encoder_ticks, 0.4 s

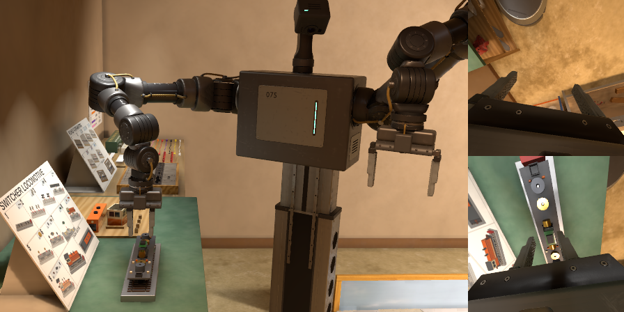R joints 94 42 -112 113 -71 -5 127, 465 -291 115, 0 0 -100, -54 84 0, 44. L joints -30 140 31 120 -58 30 155, 440 367 349, 0 0 -100, 0 100 0, 110. Torso joints 804. Base. Camera 1477 489 605, -88 -44 -21, -45 89 4
3115,2526,777,3333,1240,1994,3489,44,1707,3637,2398,3417,1385,2388,3815,110,804,0,0,2048

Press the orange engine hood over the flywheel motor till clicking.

3155,2681,734,3418,1240,1980,3412,44,1707,3637,2398,3417,1385,2388,3815,110,804,0,0,2048
